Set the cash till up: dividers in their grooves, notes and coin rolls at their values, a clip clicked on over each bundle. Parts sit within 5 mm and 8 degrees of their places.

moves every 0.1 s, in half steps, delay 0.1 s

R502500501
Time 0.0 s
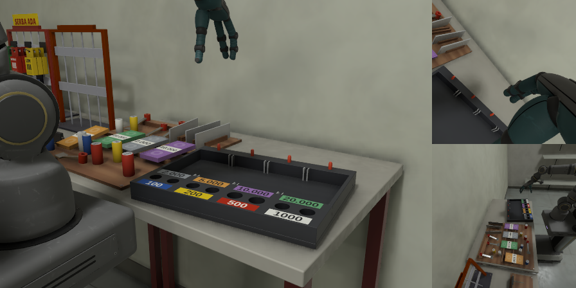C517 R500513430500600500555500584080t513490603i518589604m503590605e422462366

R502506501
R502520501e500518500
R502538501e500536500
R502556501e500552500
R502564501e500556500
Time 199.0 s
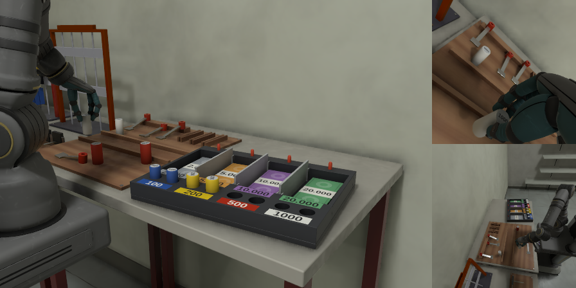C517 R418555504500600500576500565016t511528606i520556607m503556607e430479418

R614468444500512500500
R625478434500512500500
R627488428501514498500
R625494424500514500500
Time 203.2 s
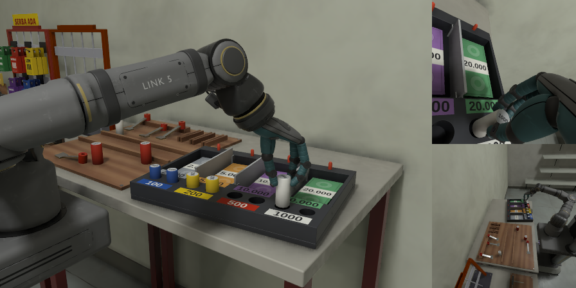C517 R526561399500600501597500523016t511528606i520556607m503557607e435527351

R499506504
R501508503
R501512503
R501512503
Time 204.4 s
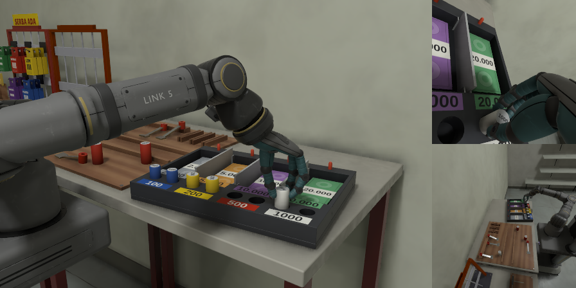C517 R526567399500600501597500523016t511528606i520556607m503557607e435530351

R502510501
R500508500
hold
hold
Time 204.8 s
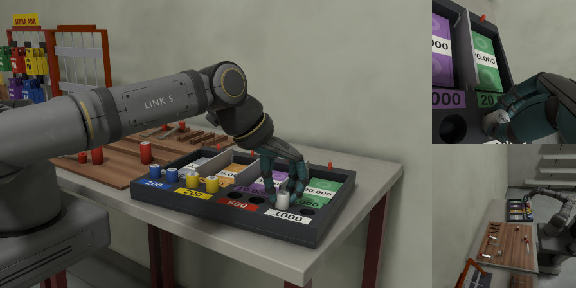C517 R526568399500600501597500523016t511528606i520556607m503557607e435531350

R501500503
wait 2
Rt500507498i500497499m500496499
Rt500501500i500499500m500499500
Rt500499500i500501500m500501500
Rt500499500i500502500m500502500
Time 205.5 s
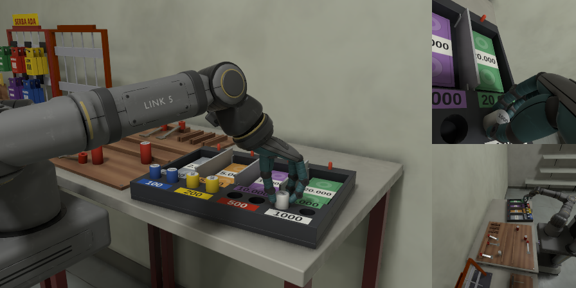C517 R526568399500600501597500523019t511526606i520557607m502558607e435530350

Rt500498500i500502500m500502500
Rt500498500i500503500m500503500
Rt500492499i499505499m500506499
Rt501492499m501505499
Rt501495499i498500499m501501499
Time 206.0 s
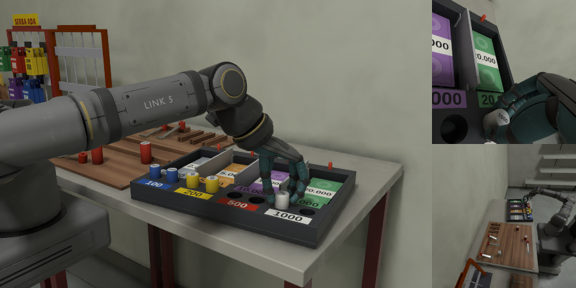C517 R526568399500600501597500523027t511522606i519561606m502562607e435530350

Rm501497499
hold
Rt501501499m500497499
Ri500499500
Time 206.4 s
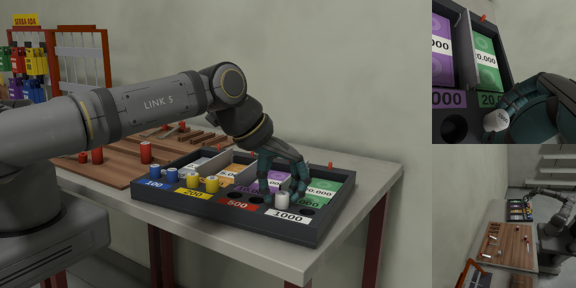C517 R526568399500600501597500523027t513520604i518560606m503559605e435530350

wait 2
R500476500t500495500i500504499m500505500
R498452503
R485432519500502500500i500504500
R471432541500504500500e496466507
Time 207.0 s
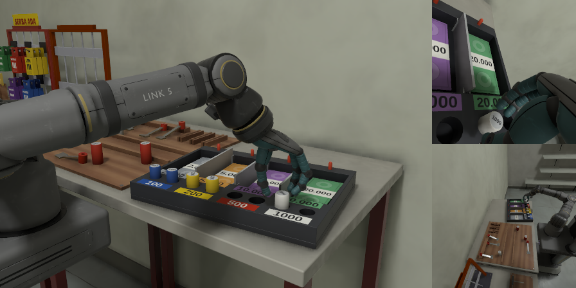C517 R526562400500600501597500522035t513516604i518563605m503564605e435528351

R447446568500508500500e491464506
R428466591500510500500e490464508
R416484605500510500500e492460512
R410498611500510500500e499458516
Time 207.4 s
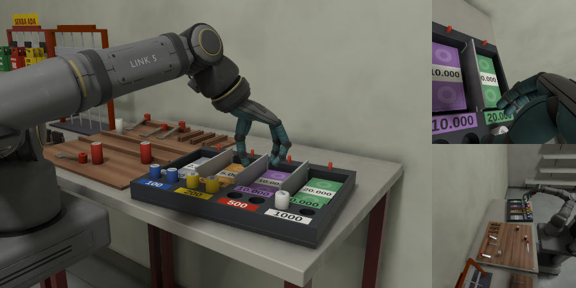C517 R515555413501600501598499517037t513515604i518564606m503564605e433521352

R409504612500510500500e510456521
R409506612499510502500e522452529
R411506612501510503500e533450537
R411508612502510501500e540446548
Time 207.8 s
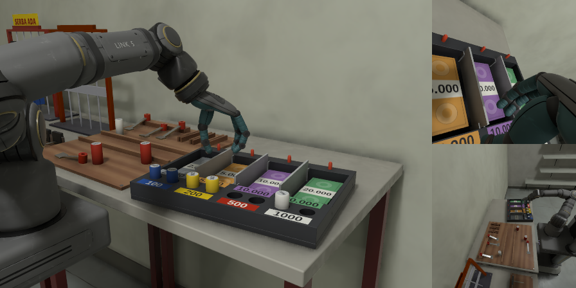C517 R499556431501600500599499511037t513515604i518564606m503564605e436513357

R411508612502512501500e547442560
R410508611500512500500
R410506611500512500500
R410506611502510501500
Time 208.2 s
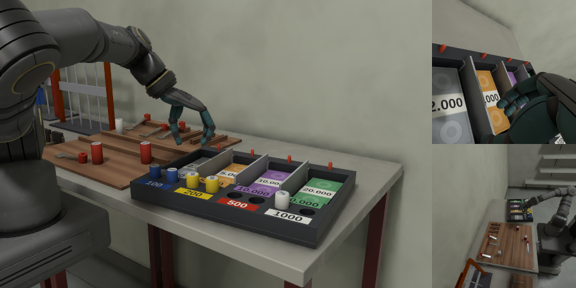C517 R484557449501600500600499505037t513515604i518564606m503564605e443503369

R413506610502510501500
R413508610501510503500
R413510610501510503500
R414514604502510501500
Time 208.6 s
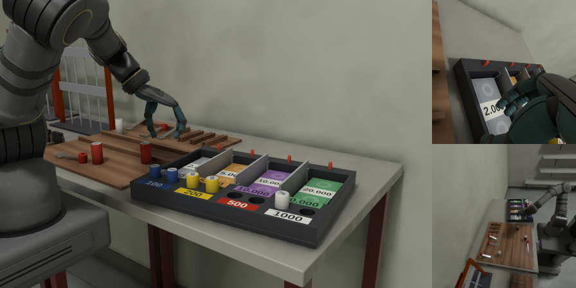C517 R469558467500600500600500499037t513515604i518564606m503564605e447491390

R430520583500508500500
R450526561500506500500
R475520534
R490512515
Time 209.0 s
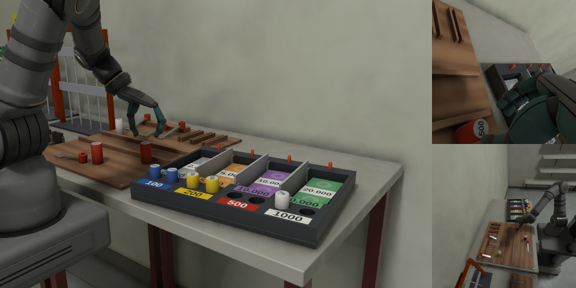C517 R459562479501600499600499494037t513515604i518564606m503564605e442484407

R498504503502500501500
hold
hold
hold
